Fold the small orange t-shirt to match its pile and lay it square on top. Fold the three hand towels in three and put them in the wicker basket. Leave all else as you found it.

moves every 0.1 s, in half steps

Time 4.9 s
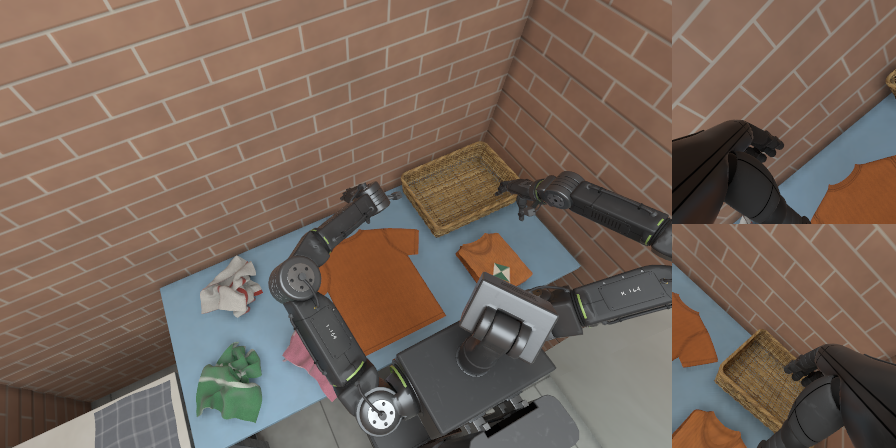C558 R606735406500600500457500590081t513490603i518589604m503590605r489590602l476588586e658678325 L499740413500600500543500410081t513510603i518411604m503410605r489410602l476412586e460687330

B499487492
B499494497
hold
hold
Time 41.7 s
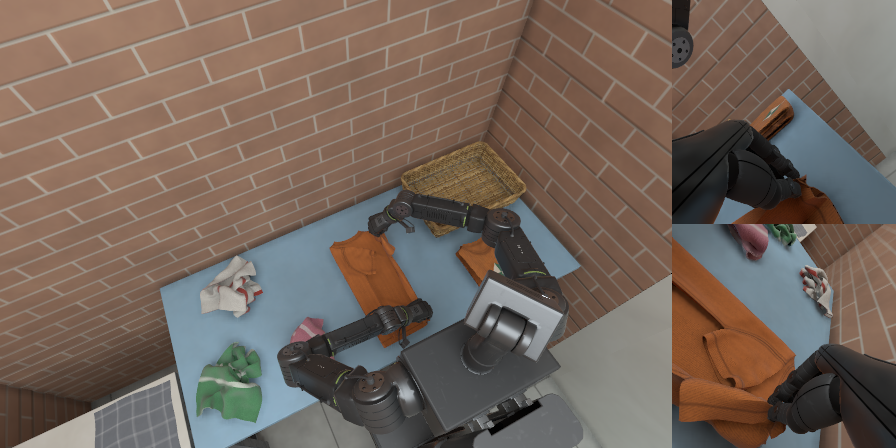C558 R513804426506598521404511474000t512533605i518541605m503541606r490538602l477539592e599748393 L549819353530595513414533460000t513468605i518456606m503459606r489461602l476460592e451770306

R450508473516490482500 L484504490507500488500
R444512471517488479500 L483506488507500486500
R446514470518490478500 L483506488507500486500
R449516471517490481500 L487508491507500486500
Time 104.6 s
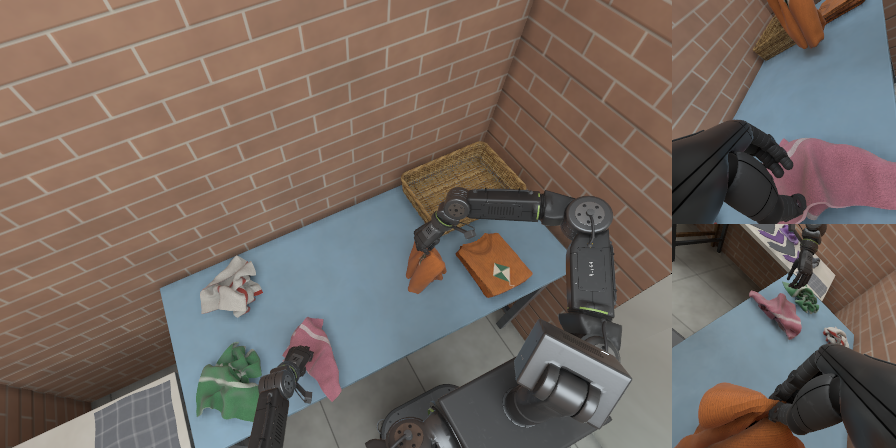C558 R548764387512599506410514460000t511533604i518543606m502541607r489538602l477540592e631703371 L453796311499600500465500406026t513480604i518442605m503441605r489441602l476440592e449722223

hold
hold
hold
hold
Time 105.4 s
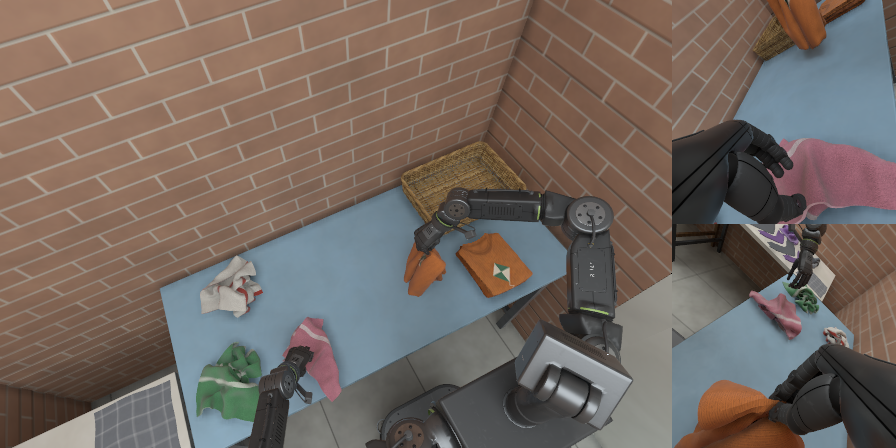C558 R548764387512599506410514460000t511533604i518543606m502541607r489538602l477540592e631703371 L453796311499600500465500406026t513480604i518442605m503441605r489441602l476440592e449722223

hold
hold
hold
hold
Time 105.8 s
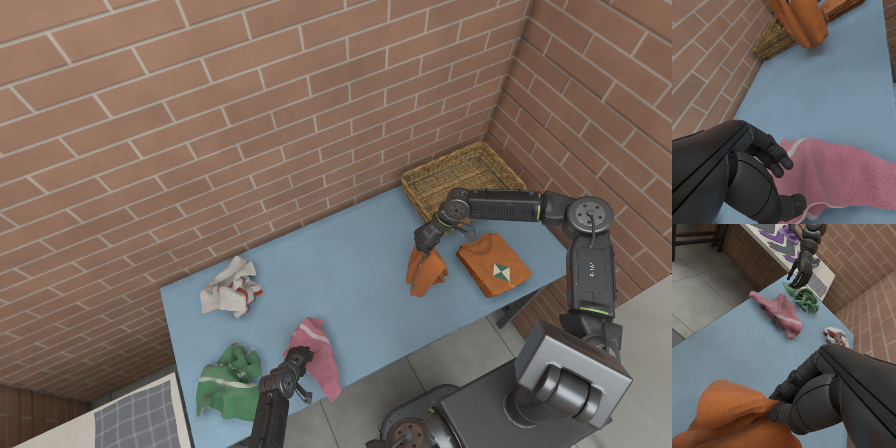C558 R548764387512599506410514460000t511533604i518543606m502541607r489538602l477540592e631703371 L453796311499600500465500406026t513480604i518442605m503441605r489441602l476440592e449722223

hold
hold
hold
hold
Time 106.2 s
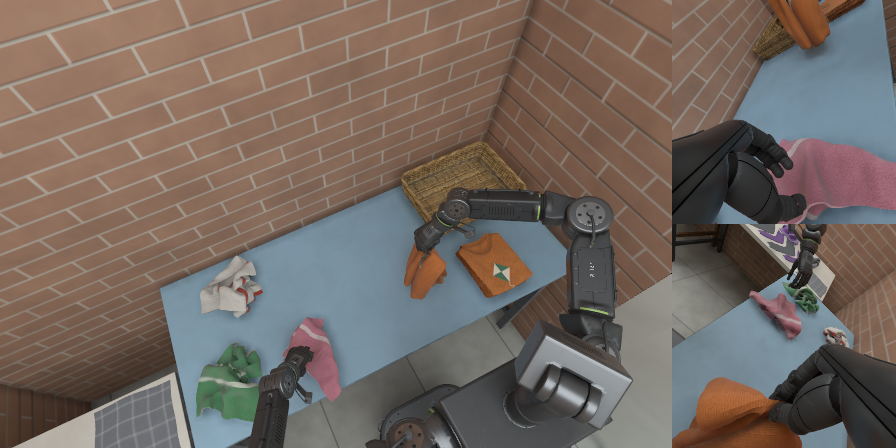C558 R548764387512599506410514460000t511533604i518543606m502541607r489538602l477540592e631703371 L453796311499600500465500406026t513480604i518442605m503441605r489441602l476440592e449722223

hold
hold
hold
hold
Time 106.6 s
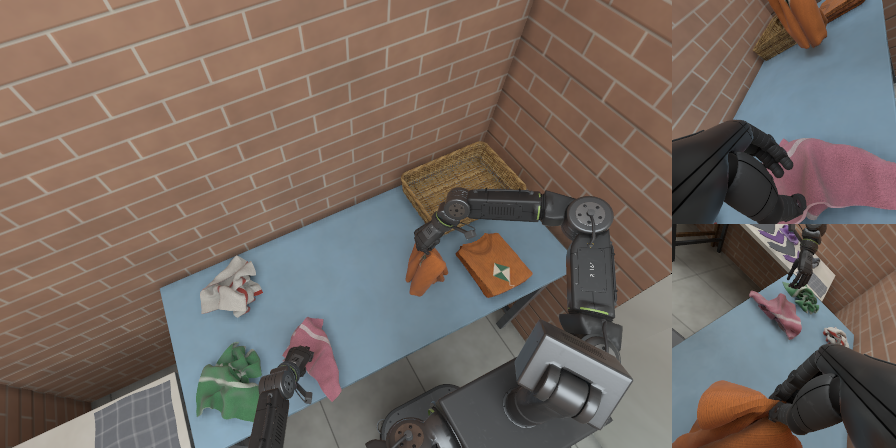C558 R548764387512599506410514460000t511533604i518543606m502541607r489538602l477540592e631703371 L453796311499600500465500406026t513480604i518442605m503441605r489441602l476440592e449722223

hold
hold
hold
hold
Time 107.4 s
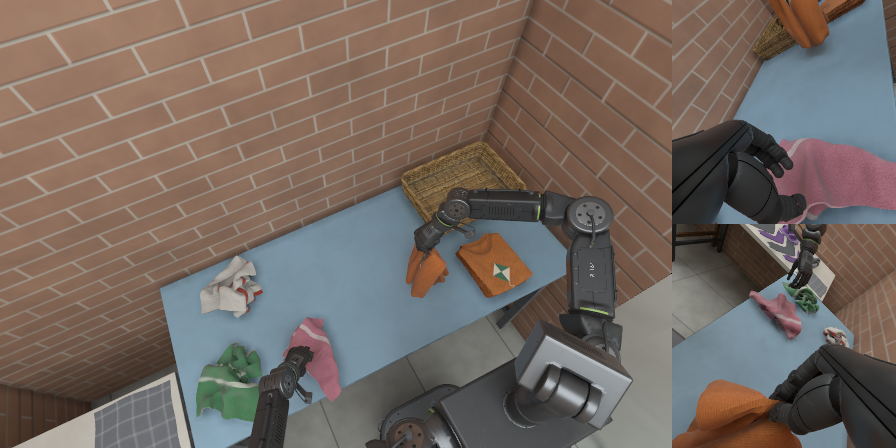C558 R548764387512599506410514460000t511533604i518543606m502541607r489538602l477540592e631703371 L453796311499600500465500406026t513480604i518442605m503441605r489441602l476440592e449722223

hold
hold
hold
hold
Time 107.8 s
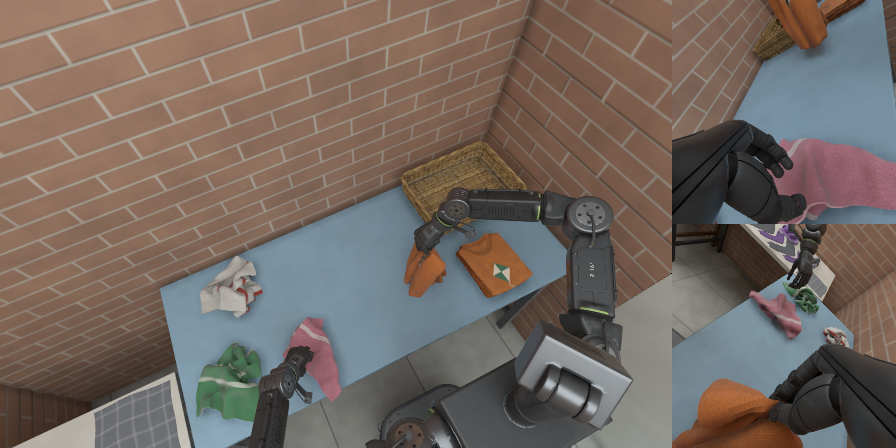C558 R548764387512599506410514460000t511533604i518543606m502541607r489538602l477540592e631703371 L453796311499600500465500406026t513480604i518442605m503441605r489441602l476440592e449722223

hold
hold
hold
hold
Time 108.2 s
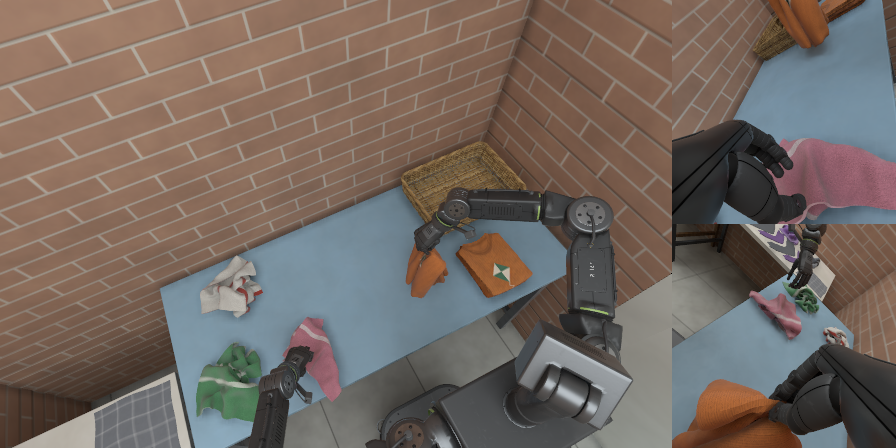C558 R548764387512599506410514460000t511533604i518543606m502541607r489538602l477540592e631703371 L453796311499600500465500406026t513480604i518442605m503441605r489441602l476440592e449722223

hold
hold
hold
hold
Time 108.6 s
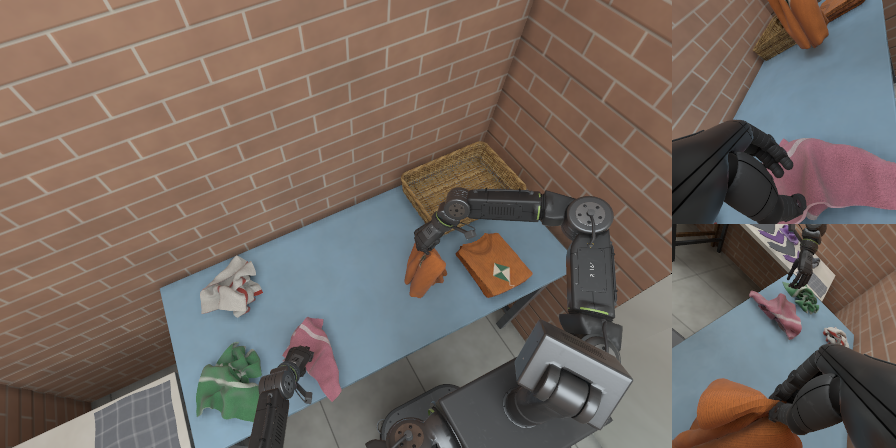C558 R548764387512599506410514460000t511533604i518543606m502541607r489538602l477540592e631703371 L453796311499600500465500406026t513480604i518442605m503441605r489441602l476440592e449722223

hold
hold
hold
hold
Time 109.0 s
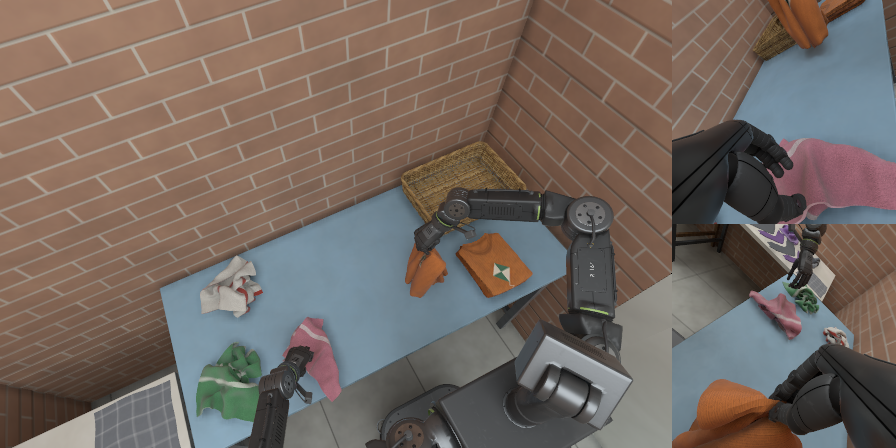C558 R548764387512599506410514460000t511533604i518543606m502541607r489538602l477540592e631703371 L453796311499600500465500406026t513480604i518442605m503441605r489441602l476440592e449722223

hold
hold
hold
hold
hold
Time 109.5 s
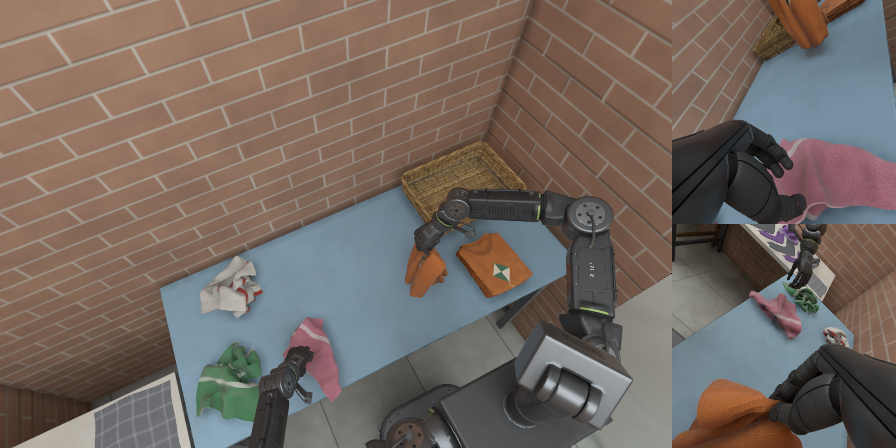C558 R548764387512599506410514460000t511533604i518543606m502541607r489538602l477540592e631703371 L453796311499600500465500406026t513480604i518442605m503441605r489441602l476440592e449722223

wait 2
R511500499500506500500
R519500502499514503500
R532498507499522503500
R541498512498530505500
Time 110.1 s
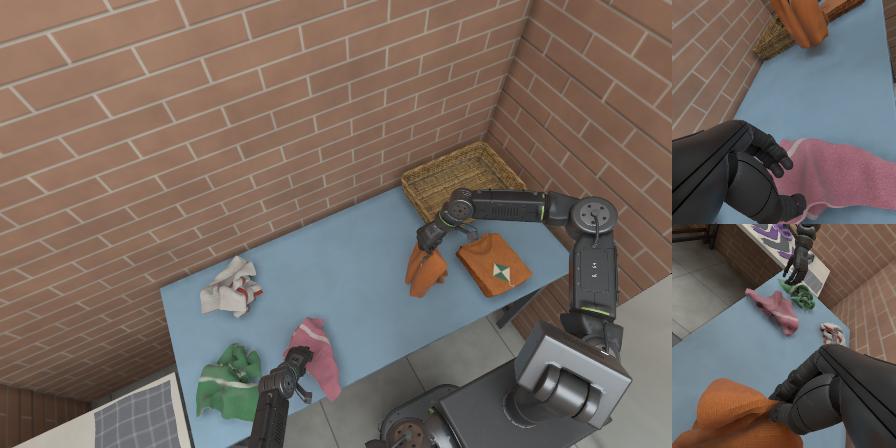C558 R550764387512599505407513465000t511533604i518543606m502541607r489538602l477540592e634703370 L453796311500600500465500406026t513480604i518442605m503441605r489441602l476440592e449722223

R547498515498534505500
R550498516498536505500
R550498516498536505500
R548498517499536507500e551492476
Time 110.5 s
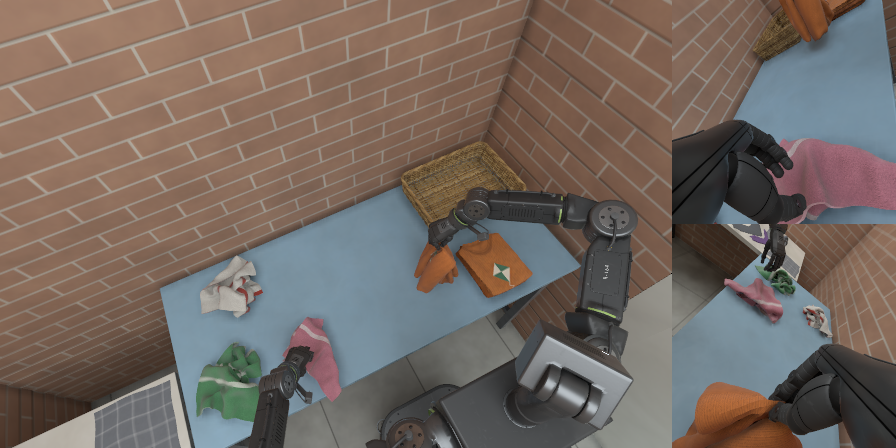C558 R558763390509600502402509485000t511533604i518543606m502541607r489538602l477540592e643703367 L453796311499600500465500406026t513480604i518442605m503441605r489441602l476440592e449722223

R548500517499536507500
R549498519501536506500
R551498518500536504500
R551498518500536504500e553518475
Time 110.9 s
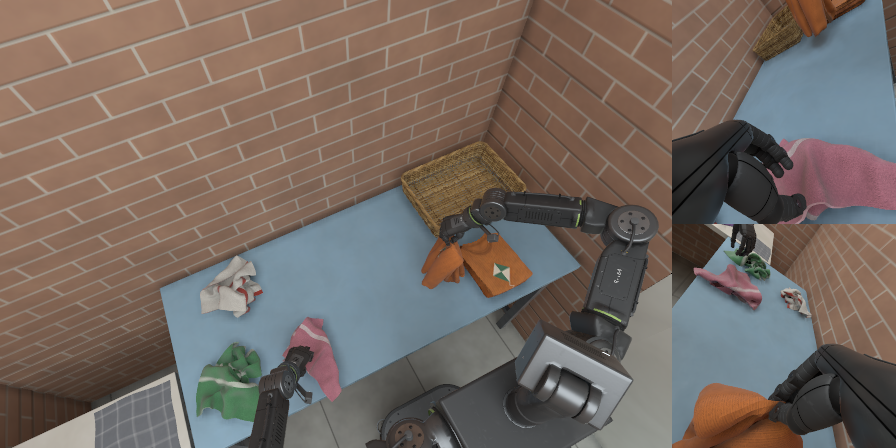C558 R566763393505600500400505506000t511533604i518543606m502541607r489538602l477540592e652703362 L453796311500600500465500406026t513480604i518442605m503441605r489441602l476440592e449722223

R551500518501536506500
R550502521501536506500
R550502521501536506500e548524471
R550500521503536505500e545528472
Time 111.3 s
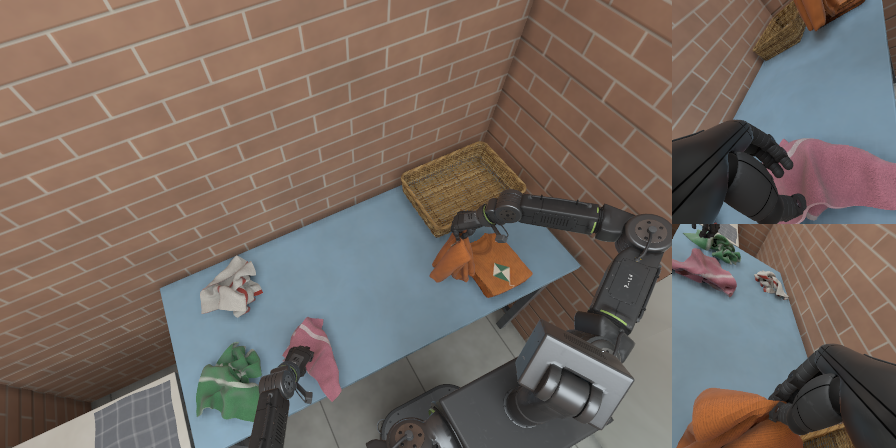C558 R574763397502600499404502527000t511533604i518543606m502542607r489538602l477540592e661707358 L453796311499600500465500406026t513480604i518442605m503441605r489441602l476440592e449722223

R550500523503536505500e542524472
R551500525503536505500e537516471
R549502528503536507500e535510470
R548502531505536506500e527514476
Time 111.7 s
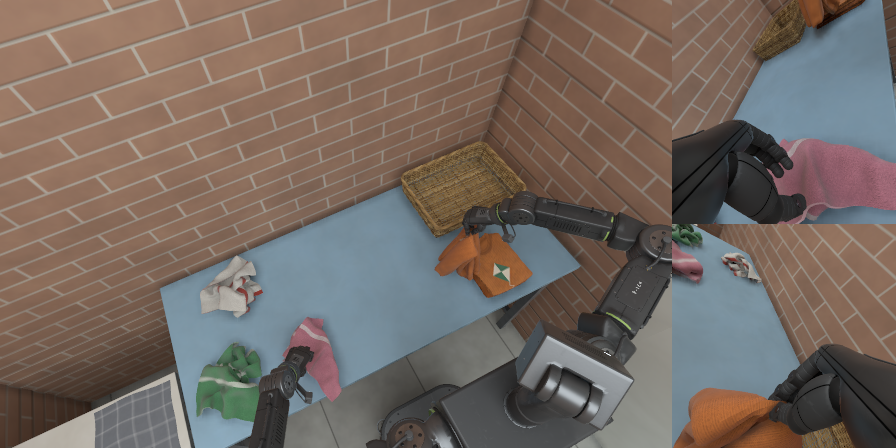C558 R582762401498600501412498547000t511533604i518543606m502542607r489538603l477540592e668711353 L453796311499600500465500406026t513480604i518442605m503441605r489441602l476440592e449722223

R547502533505536506500e527516476
R546502536504536505500e524520480
R546500538504536505500
R546500540507536506500
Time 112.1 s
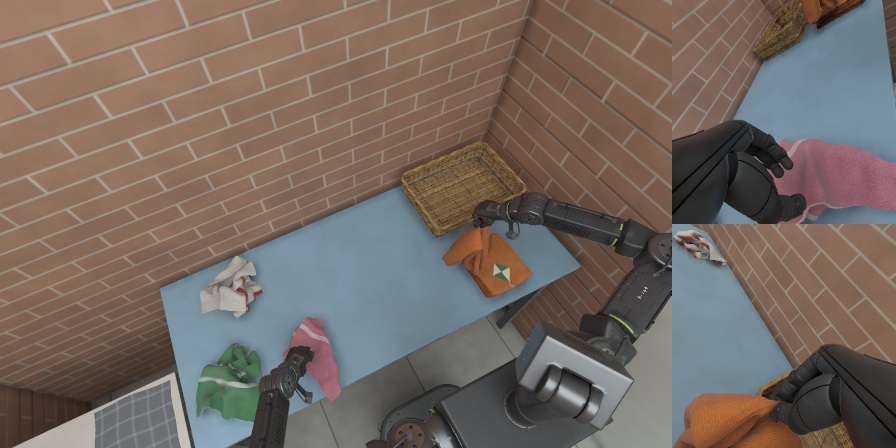C558 R590762408495600504424493564000t511533604i518543606m502542608r489538603l477540592e672714349 L453796311499600500465500406026t513480604i518442605m503441605r489441602l476440592e449722223

R546500540507536506500
R545502543507536506500
R546502542506536504500
R545502545506534504500
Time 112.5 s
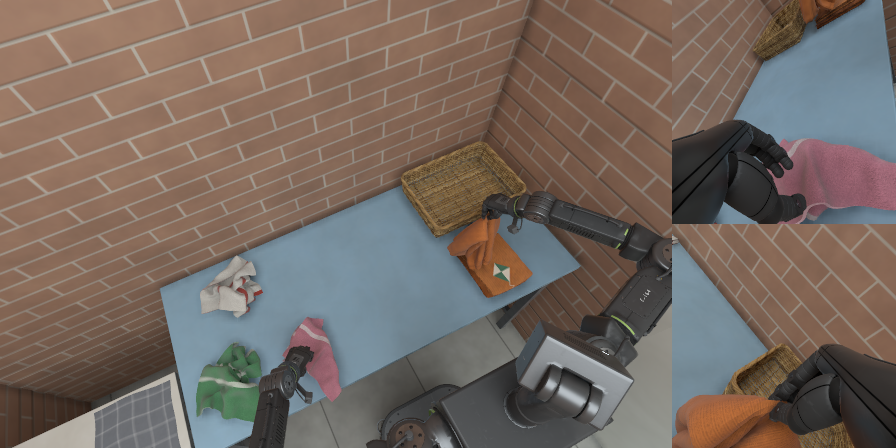C558 R598763415493599509439488579000t511533604i518543606m502542608r489538603l477540592e674716347 L453796311499600500465500406026t513480604i518442605m503441605r489441602l476440592e449722223

R542500542508532503500
R539500541508530503500
R531500534506524504500
R524500528505518502500
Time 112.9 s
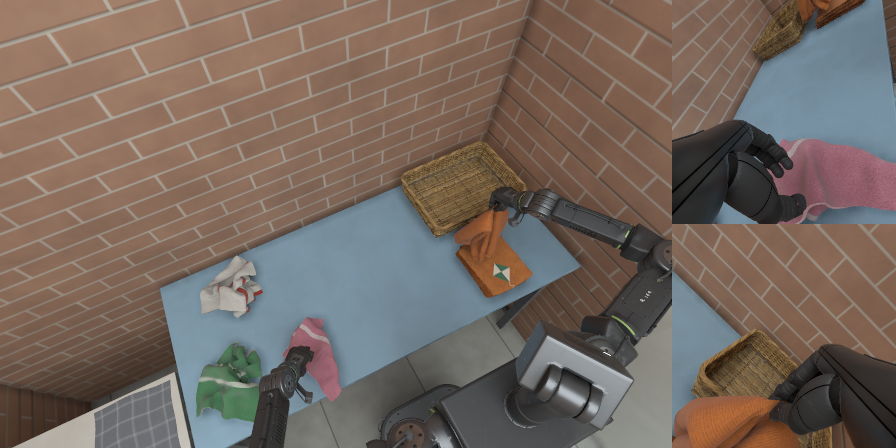C558 R604762423493599514454484588000t511534604i518543606m502542608r489538603l477540592e674717346 L453796311499600500465500406026t513480604i518442605m503441605r489441602l476440592e449722223

R514502516503512501500
R507502506
hold
hold
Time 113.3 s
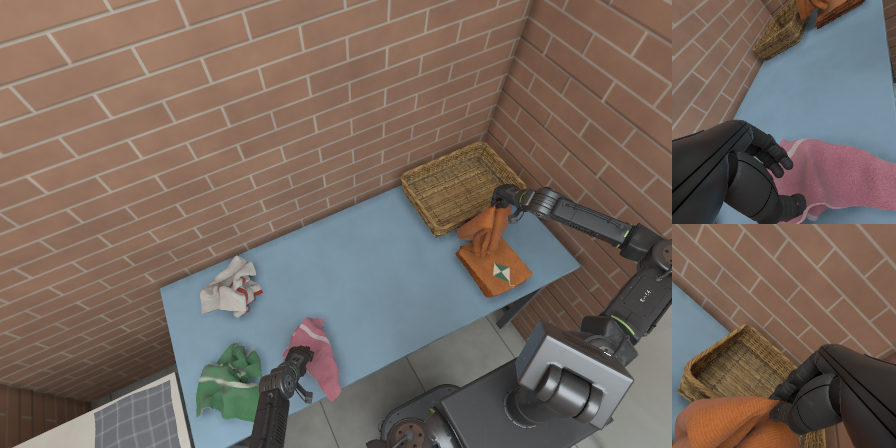C558 R606763425493599515459483590000t511534604i518543606m502542608r489538603l477540592e674717346 L453796311499600500465500406026t513480604i518442605m503441605r489441602l476440592e449722223

hold
hold
hold
R499500498
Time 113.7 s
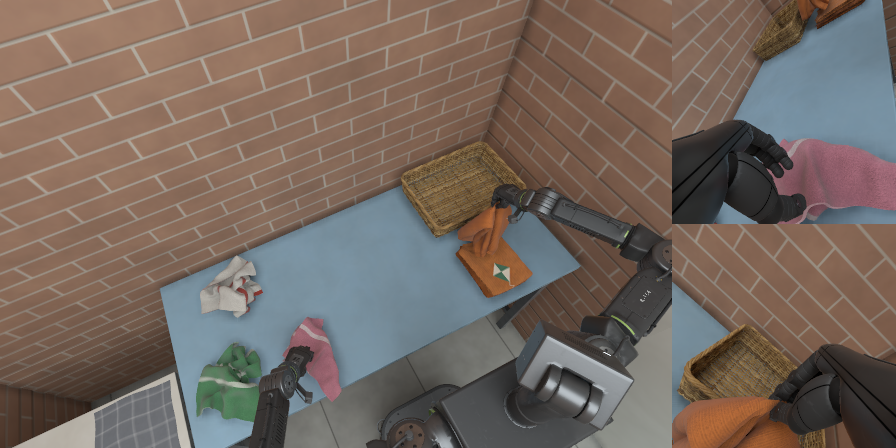C558 R606763425493599515459483590000t511534604i518543606m502542608r489538603l477540592e674717346 L453796311499600500465500406026t513480604i518442605m503441605r489441602l476440592e449722223

R498500496
hold
hold
hold
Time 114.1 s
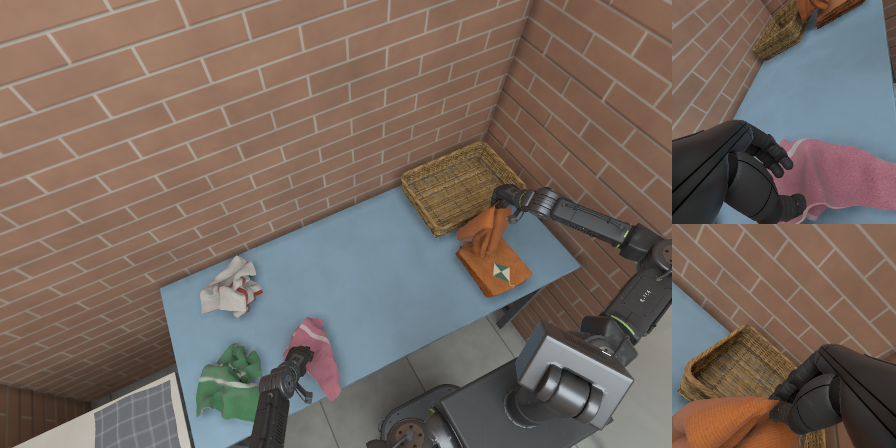C558 R606762425493599515459483590000t511534604i518543606m502542608r489538603l477540592e674717347 L453796311499600500465500406026t513480604i518442605m503441605r489441602l476440592e449722223

hold
hold
hold
hold
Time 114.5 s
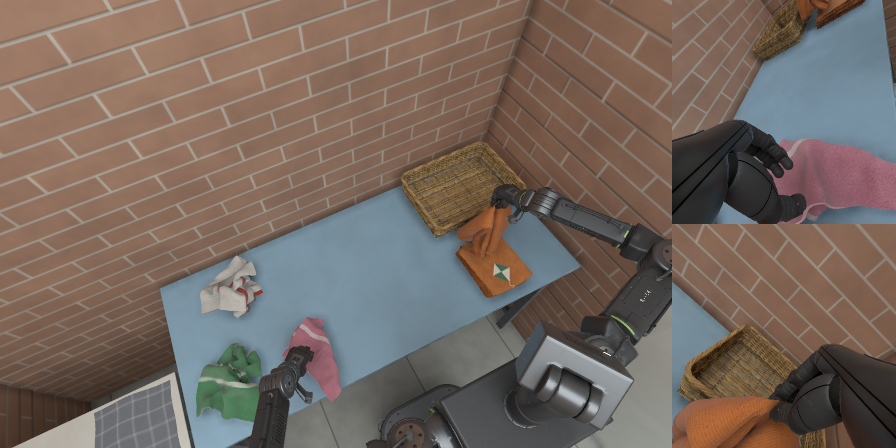C558 R606762425493599515459483590000t511534604i518543606m502542608r489538603l477540592e674717347 L453796311499600500465500406026t513480604i518442605m503441605r489441602l476440592e449722223

hold
hold
hold
hold
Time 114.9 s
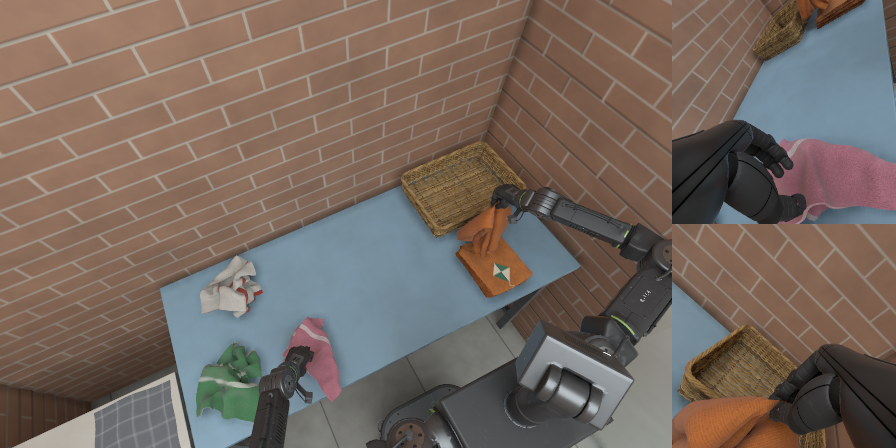C558 R606762425493599515459483590000t511534604i518543606m502542608r489538603l477540592e674717347 L453796311499600500465500406026t513480604i518442605m503441605r489441602l476440592e449722223

hold
hold
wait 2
R485502492
R466502483
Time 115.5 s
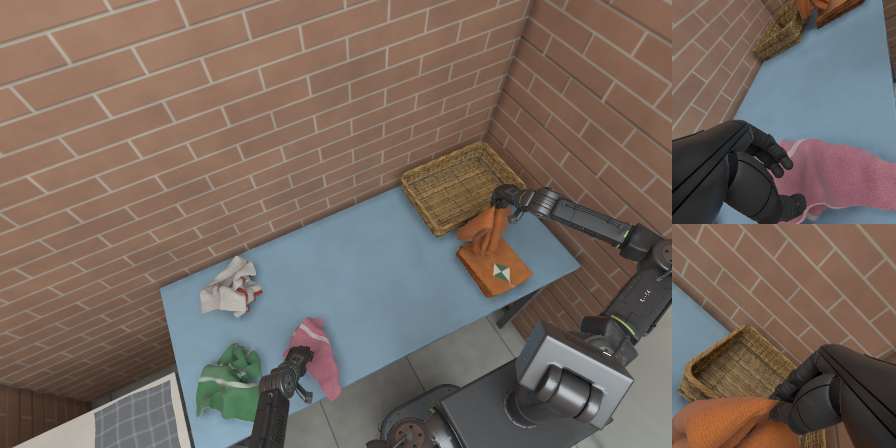C558 R605763425493599515459483590000t511534604i518543606m502542608r489538603l477540592e674717347 L453796311499600500465500406026t513480604i518442605m503441605r489441602l476440592e449722223

R440502471
R423502463e472478529
R412502459
R410502458
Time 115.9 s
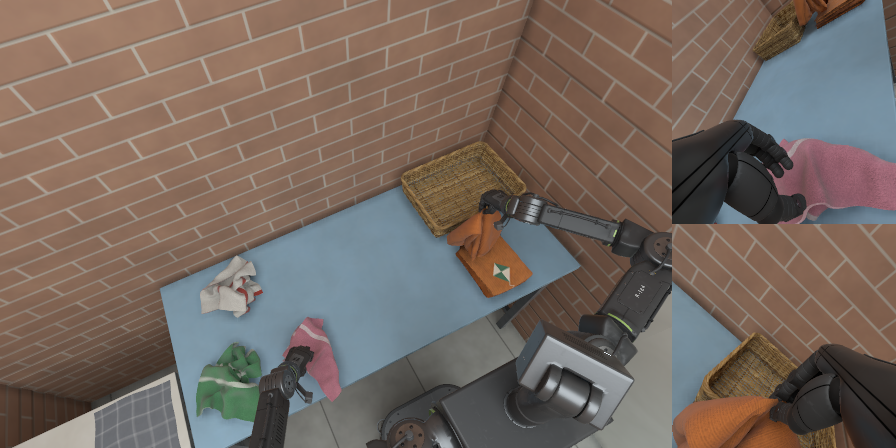C558 R594763420493599515459483590000t511534604i518543606m502542608r489538603l477540592e670714351 L453796311499600500465500406026t513480604i518442605m503441605r489441602l476440592e449722223

R411502462501500502500
R414504463
R418504466
R419504469e439478540
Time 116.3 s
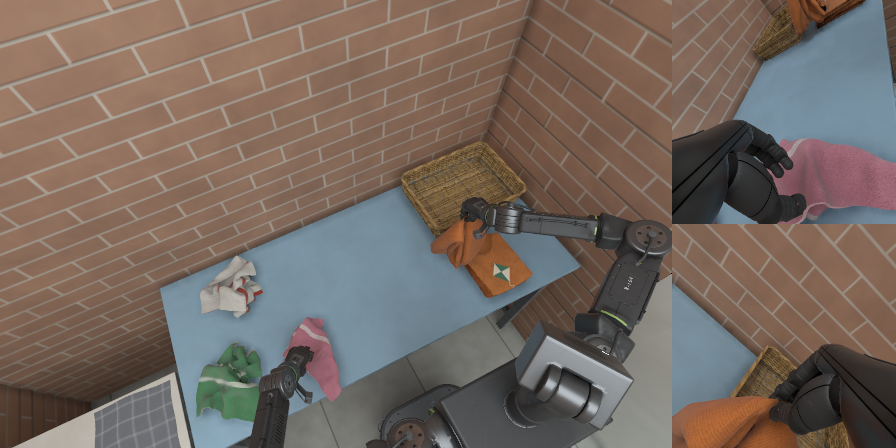C558 R578763414493598516459482590000t511534604i518543606m502542608r489538603l477540592e661711358 L453796311499600500465500406026t513480604i518442605m503441605r489441602l476440592e449722223

R420504471
R423504477
R418504485
R413504494
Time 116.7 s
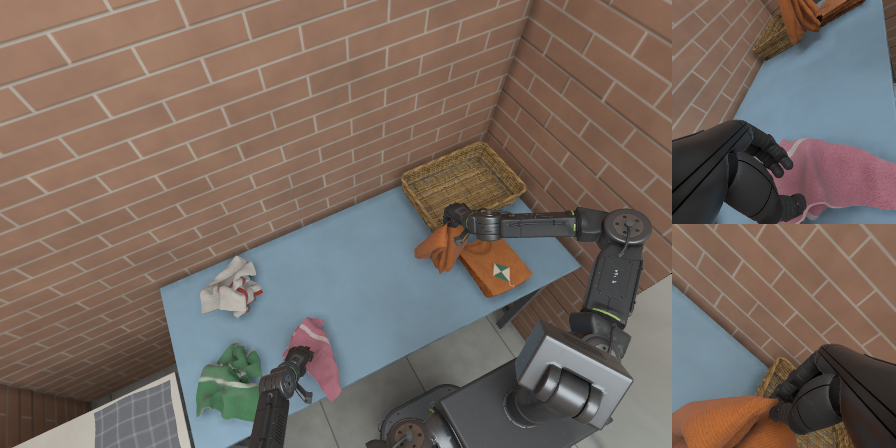C558 R564764410493598516459482590000t511534604i518543606m502542608r489538603l477540592e650709365 L453796311499600500465500406026t513480604i518442605m503441605r489441602l476440592e449722223

R409506508e411488535
R406506516e404488532
R408508525e400492527
R412506533
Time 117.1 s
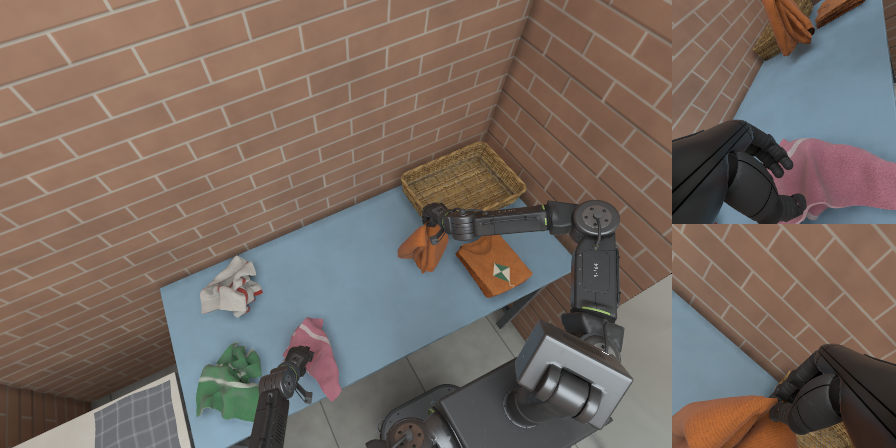C558 R548765413493599515459483590000t511534604i518543606m502542608r489538603l477540592e634707371 L453796311499600500465500406026t513480604i518442605m503441605r489441602l476440592e449722223

R419506540
R426506546
R438508551
R449510555503500501500
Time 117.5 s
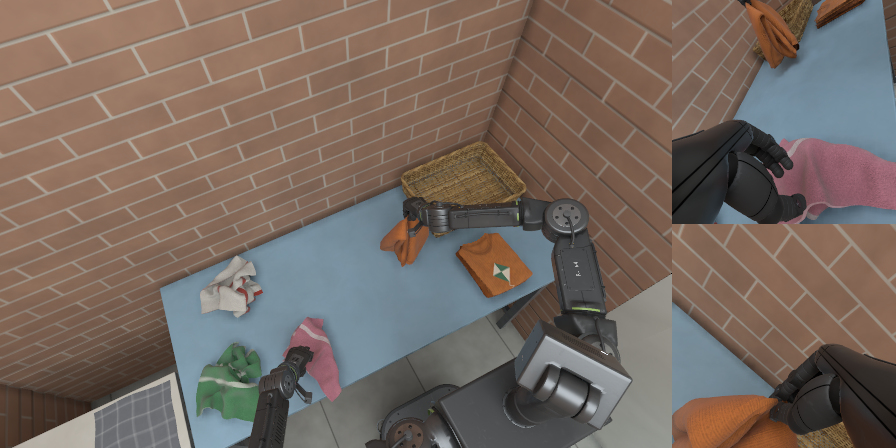C558 R535766420493599515459483590000t511534604i518543606m502542608r489538603l477540592e619709373 L453796311499600500465500406026t513480604i518442605m503441605r489441602l476440592e449722223

R455514563e433518503
R458516566505500502500e436518499
R472512549
R488506526
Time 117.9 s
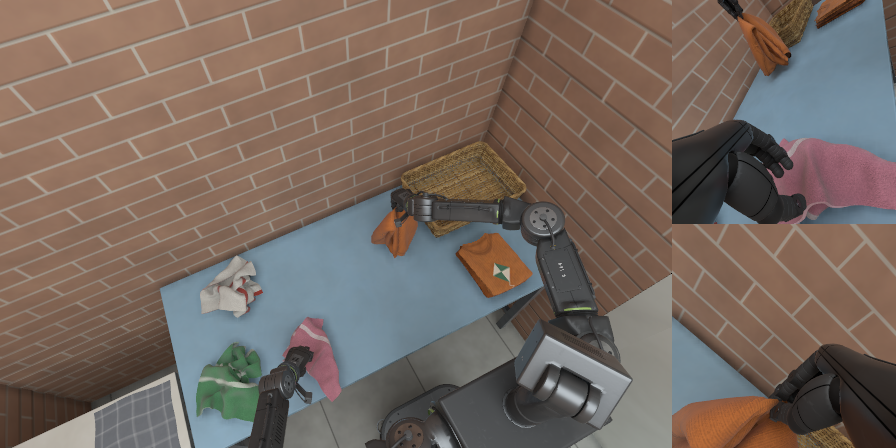C558 R527768430493598516459482589000t511534604i518543606m502542608r489538603l477540592e609712374 L453796311499600500465500406026t513480604i518442605m503441605r489441602l476440592e449722223

hold
hold
hold
hold
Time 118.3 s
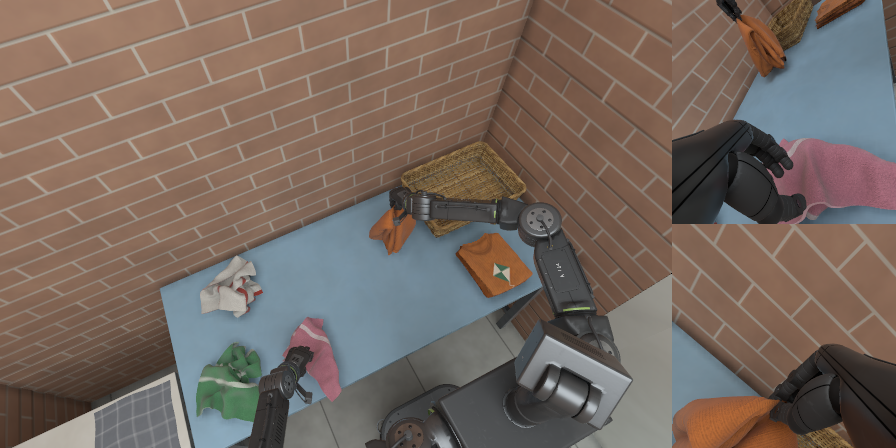C558 R526768431492598517459481589000t511534604i518543606m502542608r489538603l477540592e608712374 L453796311499600500465500406026t513480604i518442605m503441605r489441602l476440592e449722223

hold
hold
R504500500
R505500502
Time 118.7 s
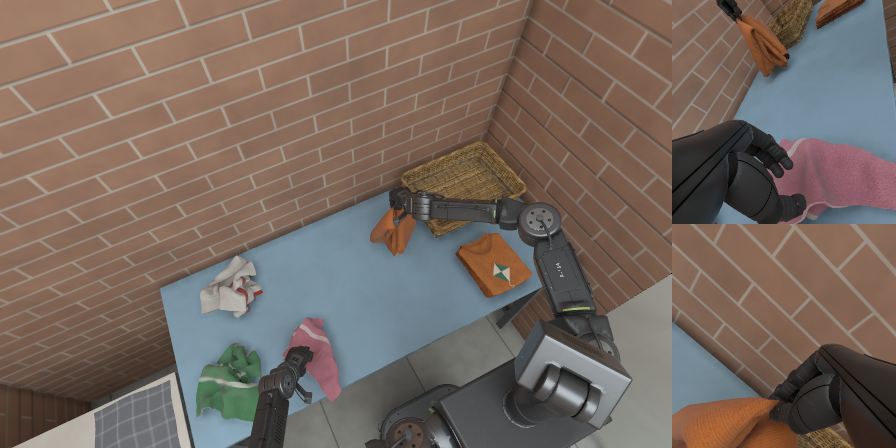C558 R526768432492598517459481589000t511534604i518543606m502542608r489538603l477540592e608712374 L453796311500600500465500406026t513480604i518442605m503441605r489441602l476440592e449722223

hold
hold
Ri496475486
hold
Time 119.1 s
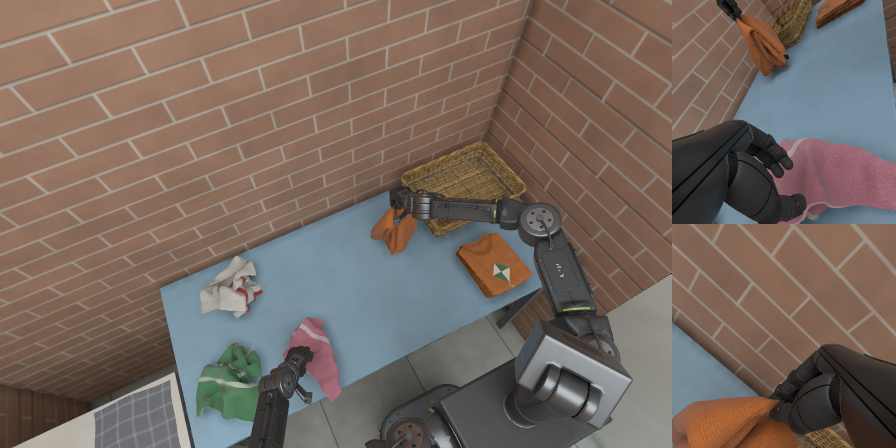C558 R527768432492598517459481589000t511534604i518543606m502542608r489538603l477540592e608712374 L453796311499600500465500406026t513480604i518442605m503441605r489441602l476440592e449722223

hold
hold
hold
hold
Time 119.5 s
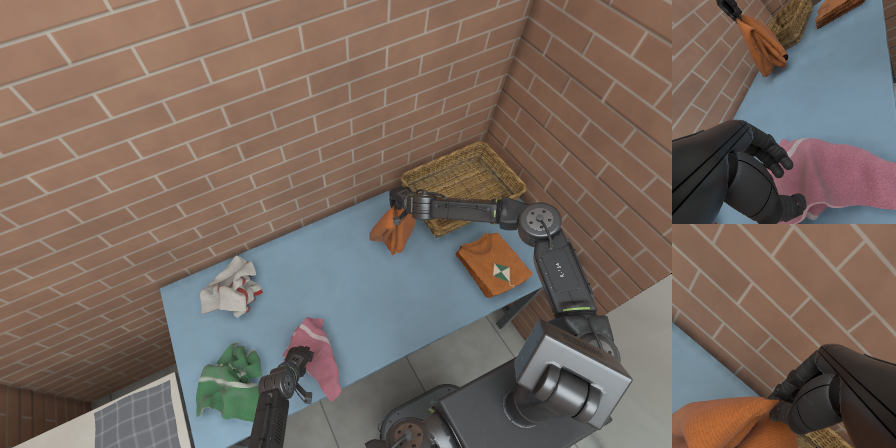C558 R527768432492598517459481589000t511534604i519543606m502542608r489538603l477540592e608712374 L453796311499600500465500406026t513480604i518442605m503441605r489441602l476440592e449722223

R493508514501500502500
R485516529504500503500
R485524525
R493528510505500502500
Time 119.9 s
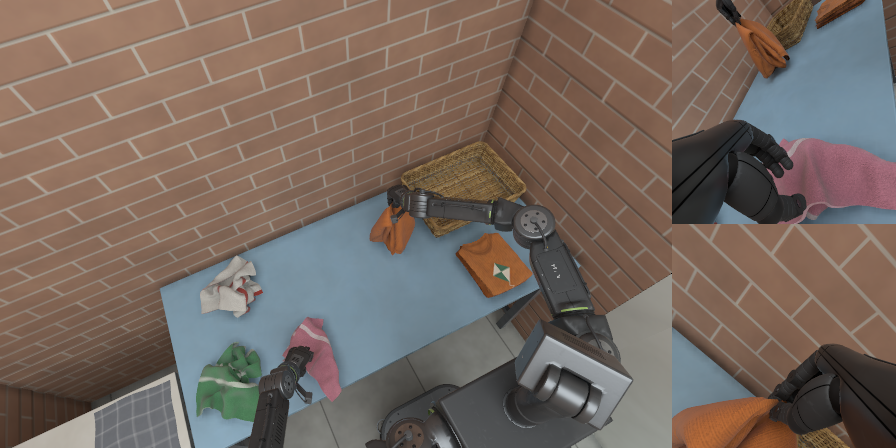C558 R524770435491598518459480589000t511534604i519543606m502542608r489538603l477540592e605715374 L453796311499600500465500406026t513480604i518442605m503441605r489441602l476440592e449722223

R508530485505500502500
R520532466506500504500
R526534452506502504500e535502504
R529538444506502504500
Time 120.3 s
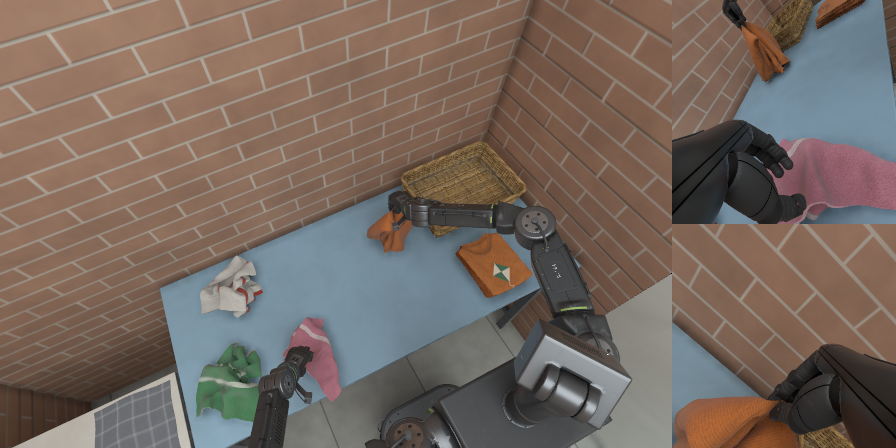C558 R526775432490597522459476588000t511534604i519543606m502542608r489538603l477540592e608717374 L453796311500600500465500406026t513480604i518442605m503441605r489441602l476440592e449722223

R528540443505500502500
R527542441506500504500
R529544440506500504500
R531544439508500503500
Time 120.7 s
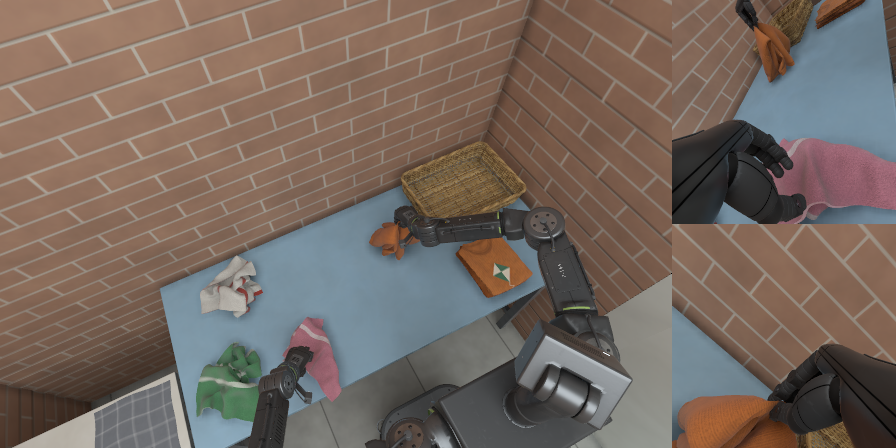C558 R530782422488596526460472587000t511534604i519543606m502542608r489538603l477540592e615720375 L453796311500600500465500406026t513480604i518442605m503441605r489441602l476440592e449722223

R531546439509500505500e529522500
R532546436509500505500
R532548436509500505500
R531550435509500505500
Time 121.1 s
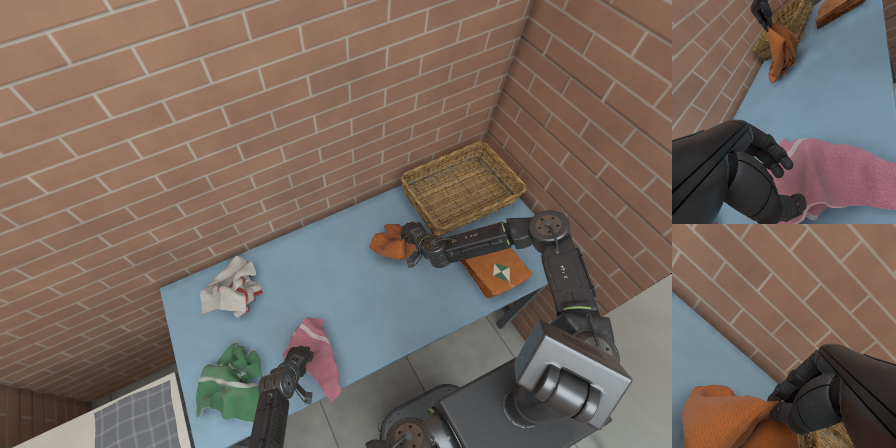C558 R535790412486594531461466585000t511534604i519543606m502542608r489538603l477540592e620725374 L453796311500600500465500406026t513480604i518442605m503441605r489441602l476440592e449722223

R532550436511500504500
R532552436511500504500
R532552436509500505500e513538494
R530552437509500505500e510538493
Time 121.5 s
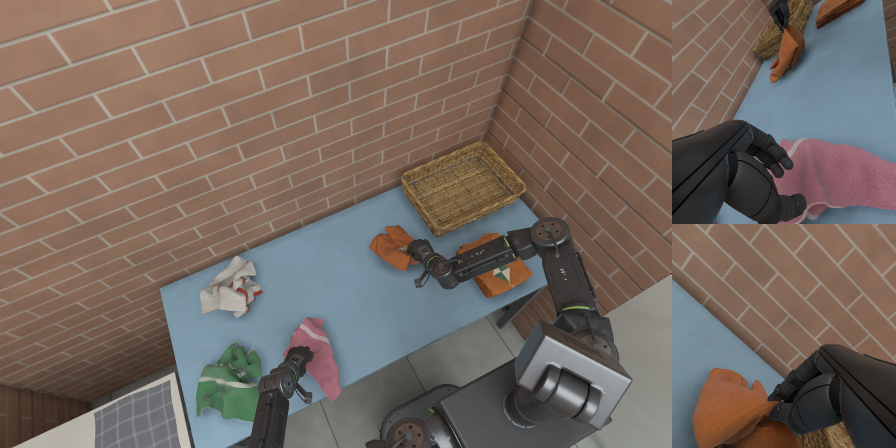C558 R540798401484592537462460583000t511534604i519543606m502542608r489538603l477540592e624733373 L453796311500600500465500406026t513480604i518442605m503441605r489441602l476440592e449722223

R530554437510500507500e507540492
R530554437511500506500e512554488
R528552443511500506500e518564483
R526548448509500505500e525568477
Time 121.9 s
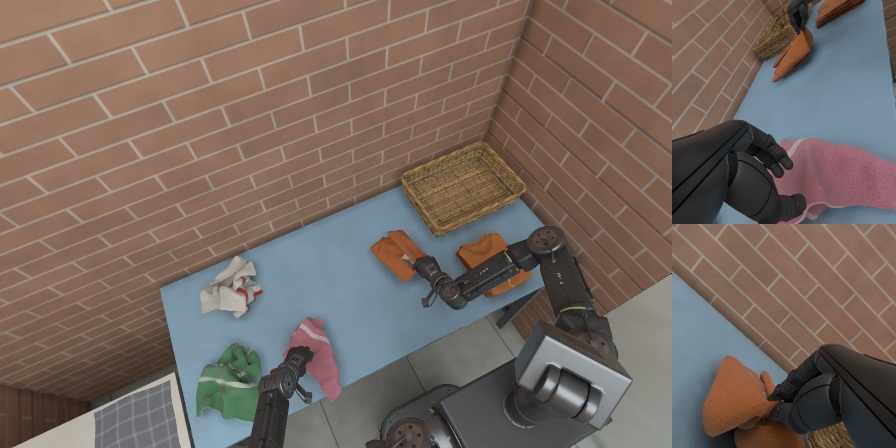C558 R545807391481588542463453580000t511534604i519543606m502542608r489538603l477540592e625741371 L453796311500600500465500406026t513480604i518442605m503441605r489441602l476440592e449722223

R522540457506500504500e521556479
R518532467505500502500e514542482
R512520479e510524489
R507510490
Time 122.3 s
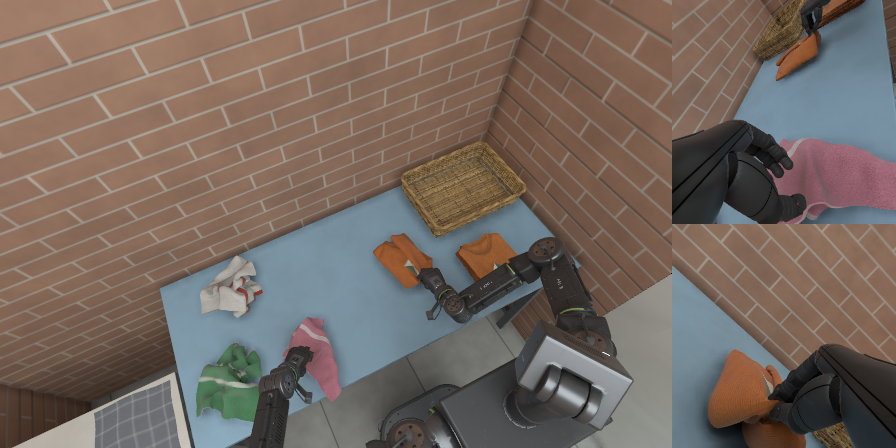C558 R547812385479587545464450579000t511534604i519543606m502542608r489538603l477540592e628750368 L453796311499600500465500406026t513480604i518442605m503441605r489441602l476440592e449722223

hold
hold
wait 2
R504506494
R507514488e510516493
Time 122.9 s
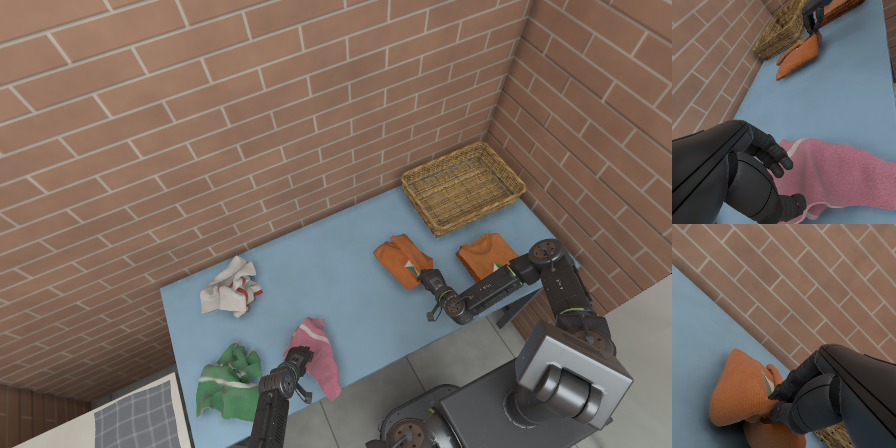C558 R548813384479587546464450579000t511534604i519543606m502542608r489538603l477540592e628751368 L453796311499600500465500406026t513480604i518442605m503441605r489441602l476440592e449722223

R510524480498498501500e517528485
R514530474e526536479
R517532470497496499500e527538474
R518534467497496499500e527536474
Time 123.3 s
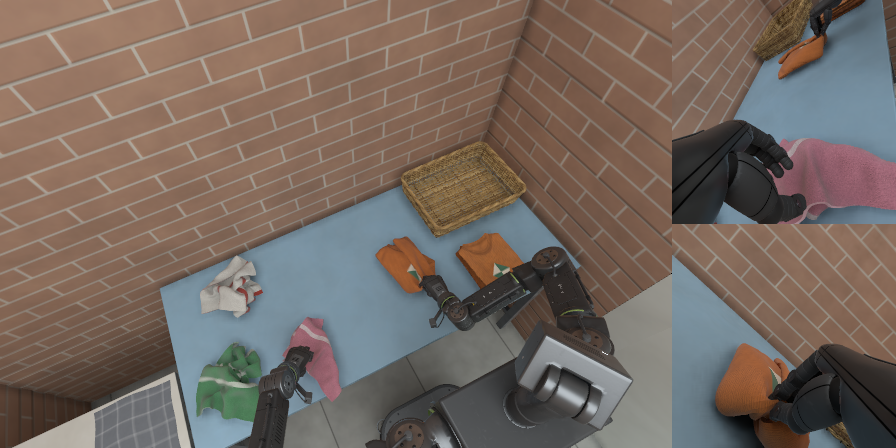C558 R550817380479587544462451579000t511534604i519543606m502542608r489538603l477540592e632756365 L453796311499600500465500406026t513480604i518442605m503441605r489441602l476440592e449722223

R516534468495496498500e527536472
R516534468495496498500e527534472
R515532471495496498500e527532472
R516528473494496496500e525528473
